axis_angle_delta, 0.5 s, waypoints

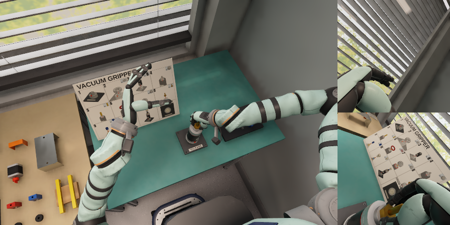R 434 -122 178, -1 0 -100, 86 51 -1, 18, tips 13 22 105, 18 53 106, 3 52 105. L 447 44 539, 15 -98 12, -93 -18 -31, 81, tips 13 10 103, 18 -89 104, 3 -89 105. Base. Camera 182 134 953, 40 -19 -90, -35 -93 4

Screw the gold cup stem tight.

right position: 0.0 -0.1 -0.1; rotation: -0.01 -0.01 -1.00 51.0; gripper: 0.3; thumb: 0.2 1.3 -0.4; index: -0.1 -1.4 -0.5; middle: 0.1 -0.5 -0.2
left position: 0.0 0.0 0.0; rotation: -0.92 -0.33 0.19 0.1
base: 0.0 0.0 0.0
